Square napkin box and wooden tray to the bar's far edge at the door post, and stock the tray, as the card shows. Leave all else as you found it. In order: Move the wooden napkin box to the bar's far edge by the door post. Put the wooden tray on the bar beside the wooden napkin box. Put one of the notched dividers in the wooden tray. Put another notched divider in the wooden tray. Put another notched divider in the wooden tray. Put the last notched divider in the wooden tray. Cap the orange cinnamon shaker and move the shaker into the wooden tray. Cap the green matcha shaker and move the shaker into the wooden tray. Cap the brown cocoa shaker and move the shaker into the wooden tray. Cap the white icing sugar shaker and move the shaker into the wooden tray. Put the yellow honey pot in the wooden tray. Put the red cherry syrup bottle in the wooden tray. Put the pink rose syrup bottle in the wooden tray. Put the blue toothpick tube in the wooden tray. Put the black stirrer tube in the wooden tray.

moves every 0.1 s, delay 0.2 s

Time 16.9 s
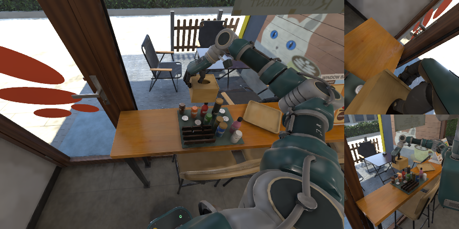C550 R524590382500599510400501493021t515528625i524564625m506563625r490541560l478540555e590557315 E475550

R445507495500499501500t499500500i500498499m500498499
R444513495r500499501l501499501
R445516495500499501500r500499502e472508516
R446517494t500504499e470507516
R447518494501499501500t500505499e468510515
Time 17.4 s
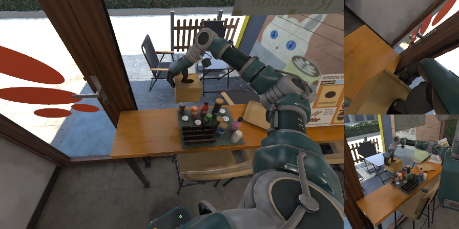C550 R504590381498600510400499491021t515528624i524564625m506563625r490542558l478541553e579559323 E475550

R446519494t500506499i500498500r500500499e466510514
R446519495500499501500t500507498i499497499m500497499r500501498l500501499
R446519495i499496499
R447520495501499501500t500505499r500501498l500501498
R447519494501499501500t500505499m500496499
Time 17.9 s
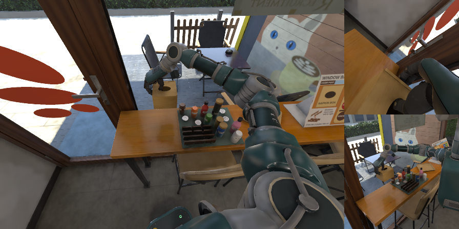C550 R474601379497600509401498489020t515529624i524564625m506563625r490541559l479540554e562564330 E475550

R447519494t500507499i500495499m499495499
R447520495501499500500r500501499l500500499e452507504
R448523495501499501500t500506499i500496499m500496499e452508501
R449524496501499501500t500503499i499497499m500497498e449508498
R454528496t500501500i499498500m500498499r500499500l501500501e450511494
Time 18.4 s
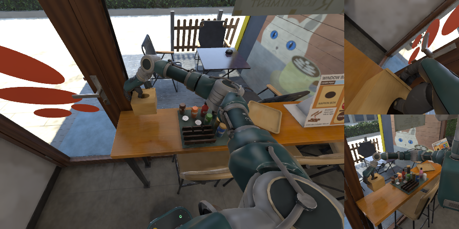C550 R447612377496599509401497487018t515530624i524563625m506563625r490543557l478541552e540569334 E475550

R460530496501499501500i500499500m500499499r500499502e454512491
R473528496t499501500r500499503l501499503e466512490
R486522497500499501500t499501500r500499503e477510492
R496512498m500499500r500499503l500499503e489506495
Ri500499499r500499503e495502498
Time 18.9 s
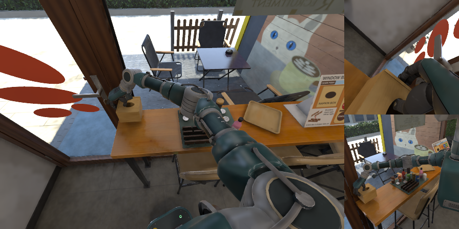C550 R426625376494599509401495486021t515528624i524564626m506563625r490542558l479541552e518575330 E475550

R500499498501500500500t500502499l500499502
Rm500499500r500499502l501500502
R499499498t500503499
R498501501500501497500t500508499i499497500m500498499
R497503503499502495500t501513497i499495499m500495498r500501498l500500498
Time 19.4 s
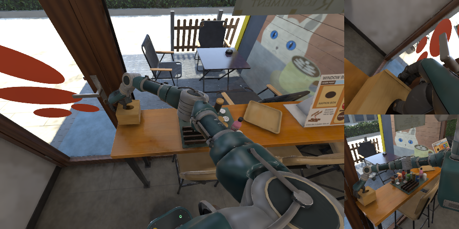C550 R424630376493599509401494485023t515526624i524564625m506564625r490541563l478539556e516576329 E475550

R497507503499502495500t501516496i499493498m500493497r500500497
R498512501500501496500t501511497m499494497r500500497l500500498
R500512500t500506499m499494498r500500497l500501498
R501509499t499502500i499495499l501501498
R500505498m500496499r500501497l500501498
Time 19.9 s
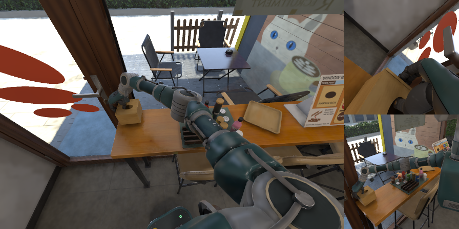C550 R423633378499600508401500487016t516533623i524564625m507563625r490540561l479540555e510575328 E475550

R500502497t500503499i499497499m500497499l500501498
Rt500503499i500498499m500499499
Rt500501500i500499500r499501500
Rm501500500l500499501
R500499497500500500500t500501500i500499500m500500501r500500501l500500501
